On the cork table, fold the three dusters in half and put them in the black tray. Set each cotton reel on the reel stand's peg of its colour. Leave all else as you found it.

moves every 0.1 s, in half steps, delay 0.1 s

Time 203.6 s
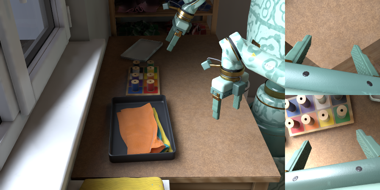C534 R523646562456590501503500600091e546562626 L557654451500600500583500556080e615611409

R514490505
R506496501
hold
hold
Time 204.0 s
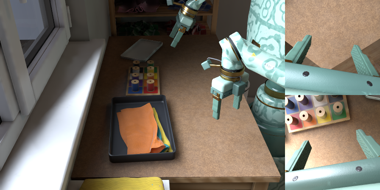C534 R526643564456590502503500600091e548560628 L557654451500600500583500556080e615611409

hold
hold
hold
hold
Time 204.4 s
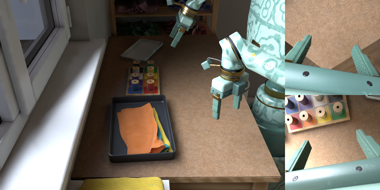C534 R526643564456590502503500600091e548560628 L557654451500600500583500556080e615611409

hold
hold
hold
hold
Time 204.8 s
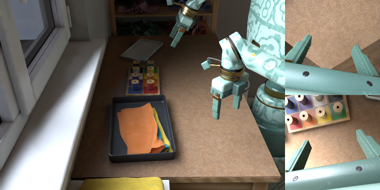C534 R526643564456590502503500600091e548560628 L557654451500600500583500556080e615611409

done
